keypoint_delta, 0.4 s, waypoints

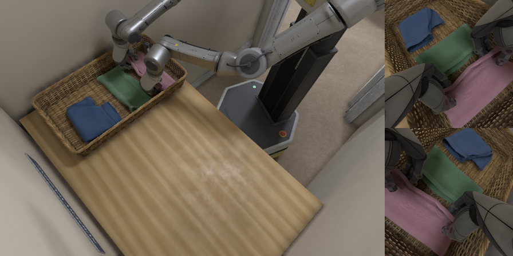R -208 1047 873, 38 83 41, -53 56 -64, 16, tips 16 34 134, 26 66 137, 7 67 136, -11 70 133. L -100 1048 763, 34 81 47, 69 -56 46, 18, tips 16 -33 134, 25 -65 136, 7 -69 136, -11 -67 132. Base. Camera 1089, 5 89 46, 100 -6 0

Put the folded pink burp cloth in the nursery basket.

R499495500507495507484515478t498490500i500511499m500511499r500508499 L499496498508496506478514486t498509500i499487499m500491499r500489499 B500500500
